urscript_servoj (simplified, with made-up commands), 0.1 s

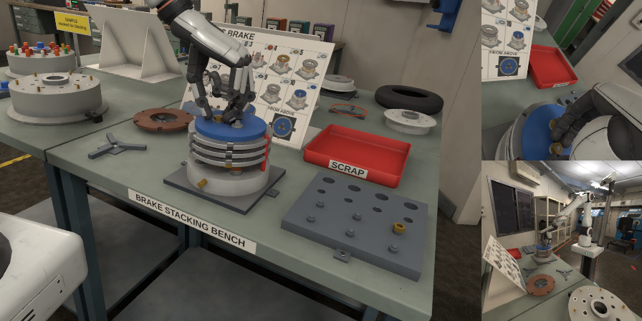R joints 7 1 125 -62 53 79, 524 -163 1035, -1 0 -100, 37 -93 0, 19, tips 21 46 176, 34 87 178, 9 86 178, -14 57 94, -31 55 85. Torso joints 562. Base. Camera -93 -377 1264, 86 22 -46, 28 -96 7
servoj([0.1187, 0.0123, 2.1864, -1.0814, 0.9288, 1.3823])
rq_move(220)
set_thumb([0.021, 0.046, 0.176])
set_index([0.034, 0.087, 0.178])
set_middle([0.009, 0.086, 0.178])
set_ring([-0.014, 0.057, 0.094])
set_little([-0.031, 0.055, 0.085])
set_torso([0.562])
set_base([0.000, 0.000, 0.0000])

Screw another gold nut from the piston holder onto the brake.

servoj([0.1143, 0.0199, 2.1792, -1.0848, 0.9447, 1.3939])
rq_move(232)
set_thumb([0.021, 0.051, 0.176])
set_index([0.034, 0.082, 0.178])
set_middle([0.009, 0.080, 0.178])
set_little([-0.030, 0.055, 0.085])
set_base([0.000, 0.000, -0.0006])
